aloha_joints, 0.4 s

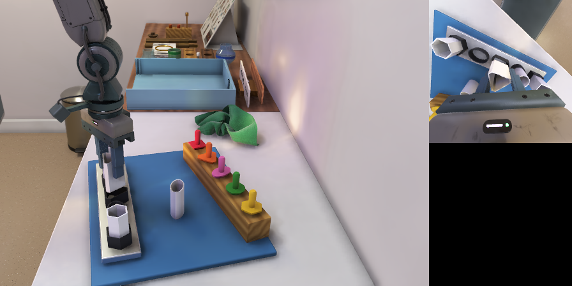R joints 15 32 2 132 -3 16 -41, 416 -83 113, -1 0 -100, -52 85 1, 39. Torso joints 570. Base. Camera 426 -801 552, 24 84 -48, 97 -26 3
[0.257, 0.562, 0.030, 2.301, -0.057, 0.287, -0.724, 0.36, 0.570, 0.000, 0.000, 0.000]

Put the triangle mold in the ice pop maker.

[0.254, 0.608, 0.026, 2.297, -0.061, 0.246, -0.722, 0.32, 0.570, 0.000, 0.000, 0.000]
